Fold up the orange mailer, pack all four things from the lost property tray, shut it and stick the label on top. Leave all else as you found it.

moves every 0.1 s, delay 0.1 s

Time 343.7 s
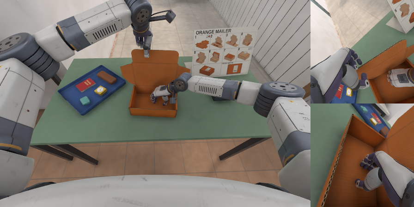C554 R507651360500600501406500534041t515520624i521577625m505577625r488578622l472581609e595577310 L492585380499599487494487401013t517474607i518434608m506457572r490460566l478461559e421549319 E500555

Lt500498500i500505500
Lt500498500i500505500
Lt500497500i500505500
Lt500496500i500505500
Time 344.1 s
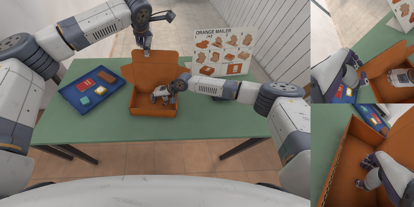C554 R507651360500600501406500534041t515520624i521577625m505577625r488578622l472581609e595577310 L492585380499599487494487401007t517471606i518440608m506457572r490460566l478461559e421549319 E500555

Lt500496500i500505500
Lt500496500i500505500
Lt500497500i501505500
Lt500497500i500500499
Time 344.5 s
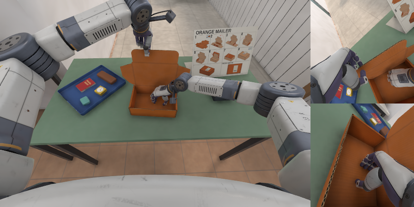C554 R507651360500600501406500534041t515520624i521577625m505577625r488578622l472581609e595577309 L492585380499599487494487401000t517466607i519445608m506457573r490460566l478461559e421549319 E500555

Lt500497500
Lt500499499i500503499
Lt501494496i502509497m500500498r500500498l501500498
Lt502489493i503513493m500500497r500500497l501500497
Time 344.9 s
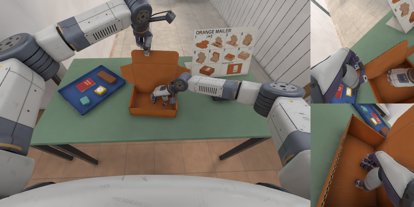C554 R507651359500600501406500534041t515520624i521577625m505576625r488578622l472581609e595577309 L492585380499599487494487401000t517464606i520448607m506456573r490460565l479461559e421549319 E500555

Lt502485490i503514490m500500497r500500497
L501501501m500500497r500500497l501500497
Lt502484491i503515490m500500497r500500497
L500501499501499500500m500500497r500500497l500500498
